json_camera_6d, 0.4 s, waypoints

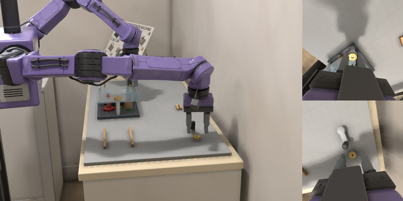R 155 95 1352, 2 91 41, 100 -1 -4, 46. L -82 -73 1711, 2 95 32, 75 20 -63, 24. Base. Camera 574, -2 -95 -32
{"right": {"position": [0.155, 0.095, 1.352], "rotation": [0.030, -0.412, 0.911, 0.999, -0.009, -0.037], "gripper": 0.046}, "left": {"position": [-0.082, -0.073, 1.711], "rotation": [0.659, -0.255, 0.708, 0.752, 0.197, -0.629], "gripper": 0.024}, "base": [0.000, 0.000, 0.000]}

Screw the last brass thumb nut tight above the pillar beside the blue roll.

{"right": {"position": [0.155, 0.095, 1.353], "rotation": [0.030, -0.412, 0.911, 0.999, -0.009, -0.037], "gripper": 0.046}, "left": {"position": [-0.082, -0.074, 1.711], "rotation": [0.981, 0.044, -0.188, -0.192, 0.316, -0.929], "gripper": 0.014}, "base": [0.000, 0.000, 0.000]}
